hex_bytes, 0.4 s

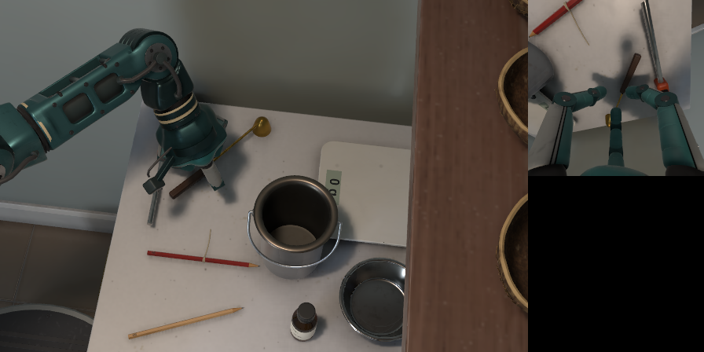R -70 1118 577, 14 99 9, -48 -2 88, 34, tips 0 -25 153, 22 13 152, -22 13 152. Camera 1183, 2 90 45, 100 -2 0

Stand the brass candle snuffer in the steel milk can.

8BE8177847B1853D06C41800800800800800800800800800
